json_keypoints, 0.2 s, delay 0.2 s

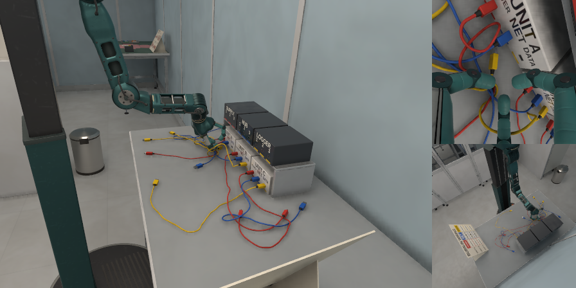R 523 -43 49, 59 -14 -80, 19 -93 31, 27, tips 0 -22 136, 18 11 136, -19 11 136. Base. Camera -112 -1034 596, 48 77 -42, 85 -52 3
{"arm": {"points": [452.1, -26.0, 144.2, 518.1, -21.2, 41.4, 527.1, -64.8, 55.8], "thumb": [0.0, -22.2, 136.4], "index": [18.2, 10.5, 136.5], "middle": [-18.9, 10.9, 136.2]}, "base": [0.0, 0.0, 0.000]}

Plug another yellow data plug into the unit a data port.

{"arm": {"points": [450.6, -26.6, 144.7, 516.7, -21.1, 42.1, 525.7, -63.1, 55.6], "thumb": [0.0, -19.5, 136.4], "index": [16.4, 9.2, 136.8], "middle": [-17.2, 10.1, 136.3]}, "base": [0.1, 0.0, 0.000]}
